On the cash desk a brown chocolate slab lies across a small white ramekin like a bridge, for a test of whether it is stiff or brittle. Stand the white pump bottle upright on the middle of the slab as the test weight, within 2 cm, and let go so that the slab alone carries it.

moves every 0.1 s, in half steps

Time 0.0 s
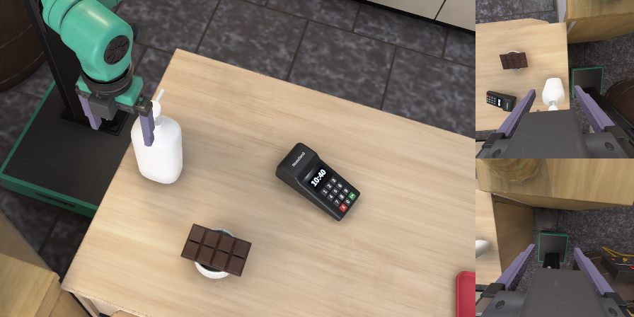C563 R358694376500600500405500532080e304651421 L459697360500600500405500531080e489637429

R498498503 L499498504
L503500510
L505502519
L515508537
L525512557
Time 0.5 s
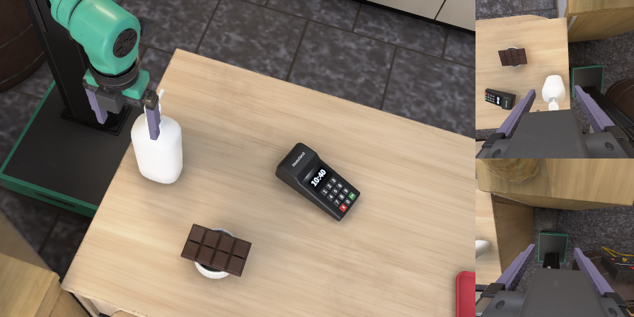C563 R358694376500600500405500532080e304651421 L462699365500600500405500532080e489634433

L530514566
L529516567
L523514555
L517508538
L509504522
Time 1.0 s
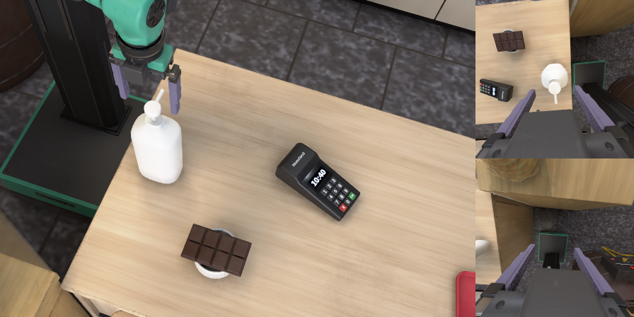C563 R358694376500600500405500532080e304651421 L469702379500600500405500531080e486626449

hold
hold
hold
hold
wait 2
L499496504
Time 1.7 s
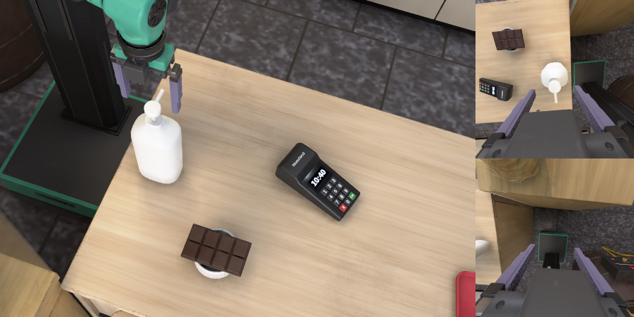C563 R358694376500600500405500532080e304651421 L469703379500600500405500531080e486626450

hold
L499496504
hold
hold
L498510503
L499526502
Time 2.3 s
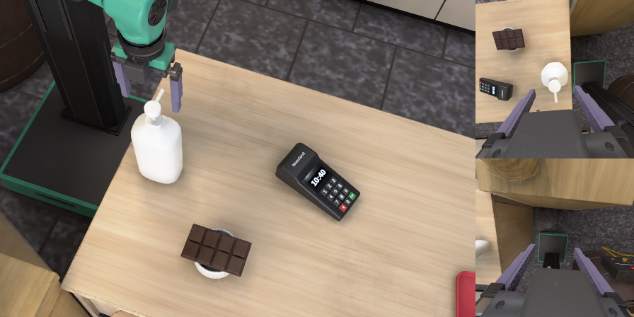C563 R358694376500600500405500532080e304651421 L469703380500600500405500531080e486625450

L499548502
L499562502498500499478
L500560503
L499548504
L499528504
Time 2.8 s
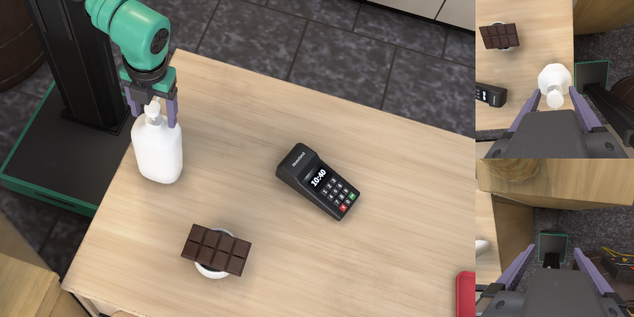C563 R358694376500600500405500532080e304651421 L469718379500600500405500531058e487627445

L498514503
hold
hold
hold
L499498502500500500460
L499498502500500500460
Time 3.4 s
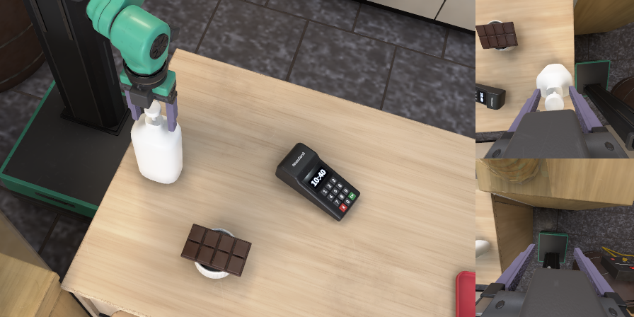C563 R358694376500600500405500532080e304651421 L469720380500600500405500531058e487627444

L499498502500500500460
L500498503500500500460
L500498503498500499468
hold
L500494503
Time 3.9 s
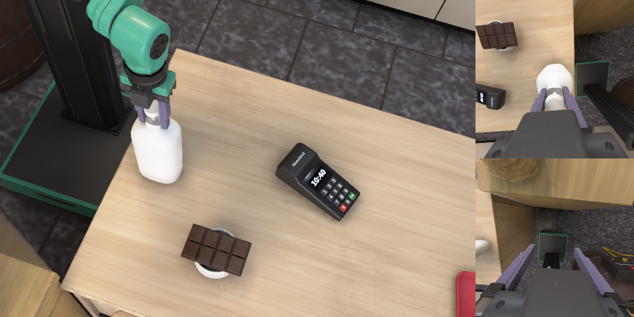C563 R358694376500600500405500532080e304651421 L469720379500600500405500531032e487627444

L500486503
L499466502
L496440502
L496426505
L498416506
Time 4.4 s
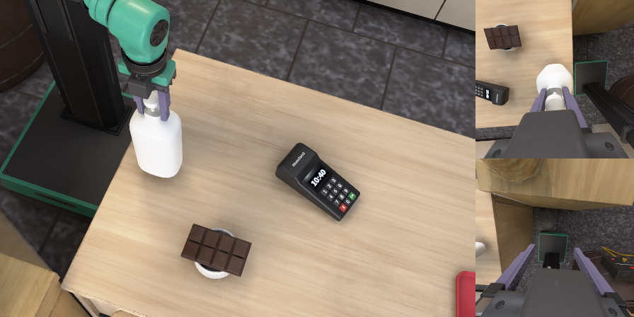C563 R358694376500600500405500532080e303651421 L469710379500600500405500531032e486625448

L499424504
L499446502
L499470502
L499484502
hold
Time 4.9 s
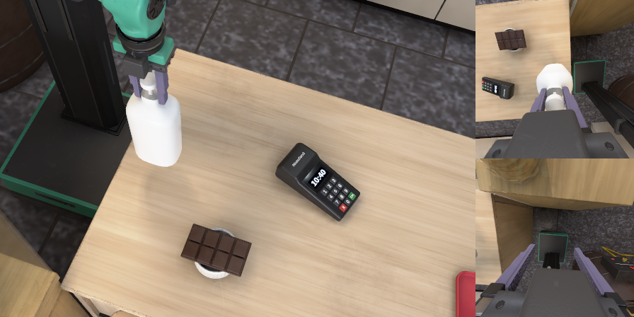C563 R358694376500600500405500532080e304651421 L469699379500600500405500531032e485625452

hold
hold
hold
L507492490
L517494475
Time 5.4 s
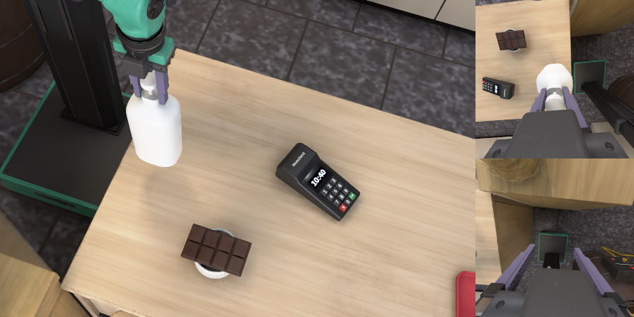C563 R358694376500600500405500532080e303651421 L470699379500600500405500531032e486625451

L529494452
L541494433
L548494421
L550492418
L550492418
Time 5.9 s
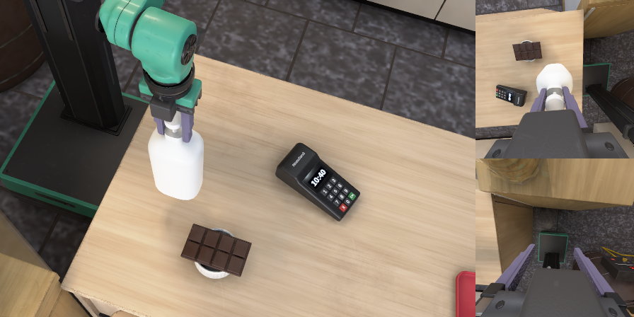C563 R358694376500600500405500532080e303651421 L481700359500600501405500532032e489633434

L550490418
L549490422496502499500
L549494429497500500500e472630405
L543502437e445612398
L530506440e430558401
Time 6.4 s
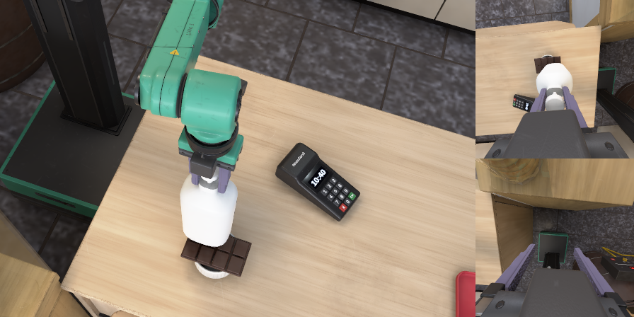C563 R358694376500600500405500532080e303651421 L496700338500600500405500531032e483660409

L519508459
R495498506 L509506479
L502506497
L499502504
L498498506
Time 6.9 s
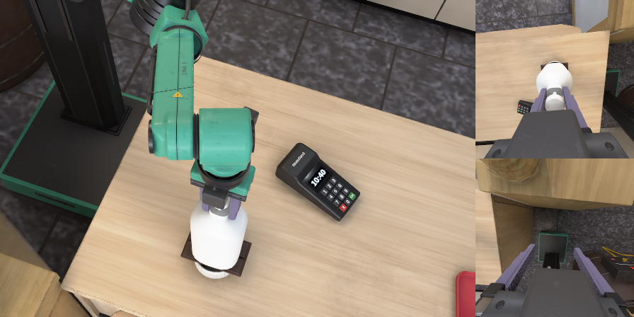C563 R358694376500600500405500532080e303651421 L499705331500600500405500532032e475663400

L496496505500500500500
hold
hold
hold
hold
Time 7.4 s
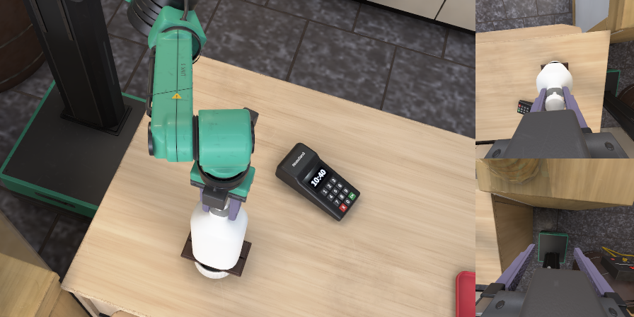C563 R358694376500600500405500532080e303651421 L499705331500600500405500531032e475663399

L497502508499500502526
hold
hold
hold
L499498502500500500522
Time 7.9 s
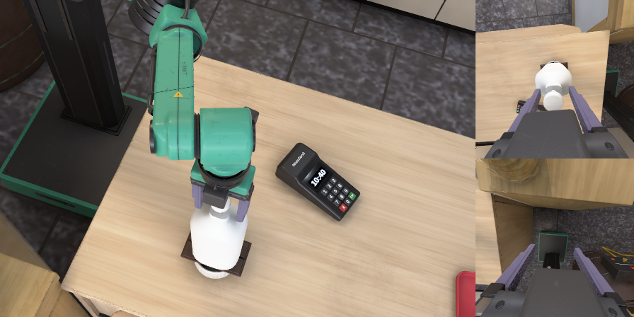C563 R358694376500600500405500532080e304651421 L499706331500600500405500531058e475663400

L498486503
L496470505
L498442506
L498416506
L496404505
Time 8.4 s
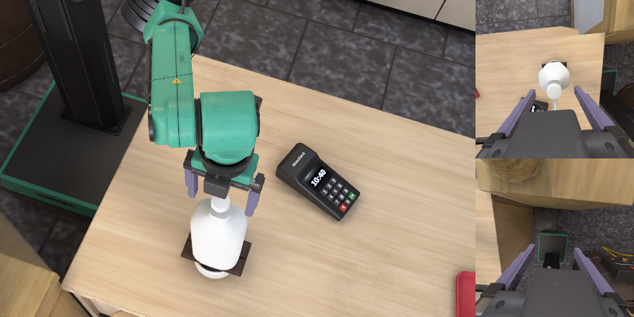C563 R358694376500600500405500532080e303651421 L499694331500600500405500531080e473659397

L495402504501502498500
L498418503e471418483
L501442506
L502468507
L498488506
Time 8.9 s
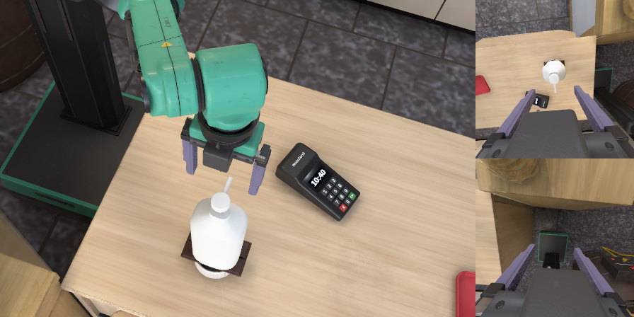C563 R358694376500600500405500532080e304651421 L499676331500600500405500532080e464642392

hold
hold
hold
hold
hold
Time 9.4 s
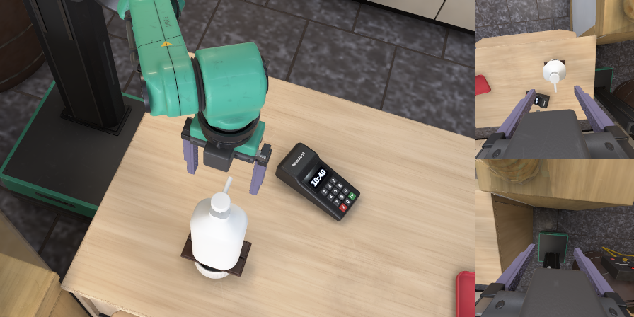C563 R358694376500600500405500532080e304651421 L499676331500600501405500532080e465642392

L498498506
hold
hold
L496498505
hold
hold
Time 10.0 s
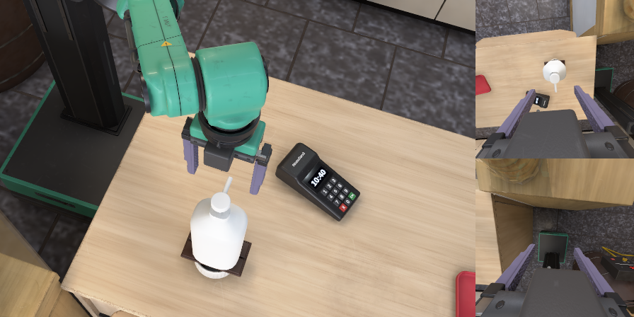C563 R358694376500600500405500532080e304651421 L500676331500600501405500532080e464642392

hold
hold
hold
hold
hold
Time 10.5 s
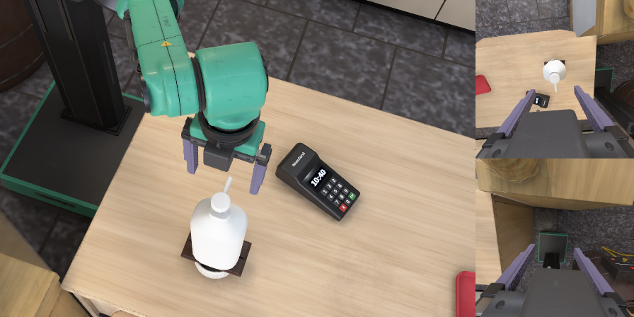C563 R358694376500600500405500532080e304651421 L499676331500600501405500532080e464642392

done
